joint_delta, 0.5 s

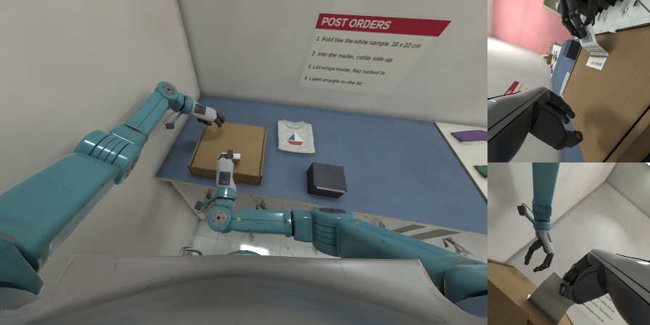R joints 35 -1 -91 79 -65 -91 99, 458 63 139, 85 -6 -52, 51 -4 86, 0, tips 15 41 124, 22 51 125, 4 52 125. L joints 63 12 -34 35 81 -67 -110, 646 135 130, 44 -15 -89, 16 98 -9, 27, tips 16 -26 125, 21 -67 125, 4 -67 125. Torso joints 377. Base. Camera 117 1 621, 56 1 -83, 1 -100 0

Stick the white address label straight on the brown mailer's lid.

R510506510524507503479500t501509496i499493497m500497498 L500500500501500500500499t500500500i500500500m500500500 B500500500
